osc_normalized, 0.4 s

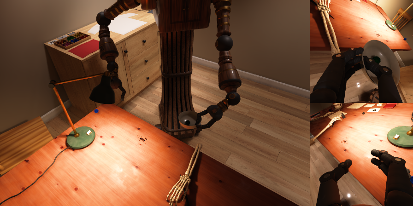R 388 -479 119, 86 4 -51, -3 -99 -13, 48, tips 0 -33 145, 23 32 147, 0 32 146, -23 103 129. L 653 -26 86, 23 -84 -50, -83 -44 36, 0, tips 0 8 144, 23 -4 146, 0 -7 146, -23 -3 145. Camera 1412 -308 955, -75 5 -66, 12 99 -6

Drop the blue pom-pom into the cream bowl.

[-0.239, -0.539, -0.103, -0.149, 0.063, -0.325, 0.24, 0.000, 0.000, 0.000, 0.000, 0.000, 0.000, 0.000, 0.000, 0.000, 0.000, 0.000, 0.000, 0.003, -0.005, -0.002, 0.000, 0.000, 0.000, 1.00, 0.000, 0.000, 0.000, 0.000, 0.000, 0.000, 0.000, 0.000, 0.000, 0.000, 0.000, 0.000]
